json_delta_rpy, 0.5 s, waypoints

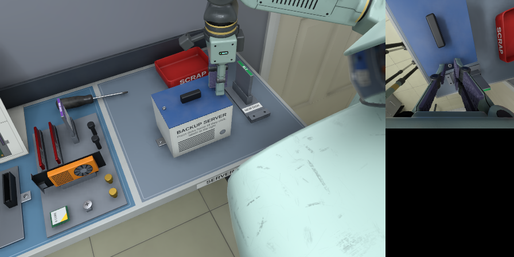R 572 -14 133, 0 0 -100, 94 -33 0, 18. Camera 104 249 611, 60 -24 -77, -42 -91 -4

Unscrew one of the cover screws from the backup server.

{"arm": {"position": {"x": 4.2, "y": -0.9, "z": -0.3}, "rotation": {"roll": 0.4, "pitch": 0.2, "yaw": 29.6}, "grip": 0.00}}
